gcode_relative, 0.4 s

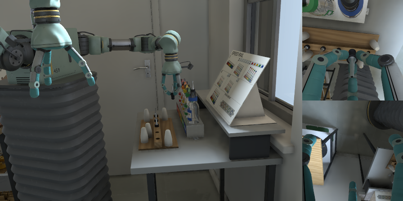R 378 -358 400, 0 0 -100, 0 100 0, 142, tips 0 -82 147, 71 41 147, -71 41 147. L 504 256 227, 0 0 -100, 84 -55 0, 17, tips 0 16 146, 15 -9 146, -15 -9 146. Base. Camera 828 -875 516, -35 90 -27, 94 34 -7

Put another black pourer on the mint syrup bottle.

T1 G91 G1 X0.0 Y0.3 Z0.1
T2 G91 G1 X32.5 Y77.4 Z44.0 A0.0 B0.0 C0.0 S2.7
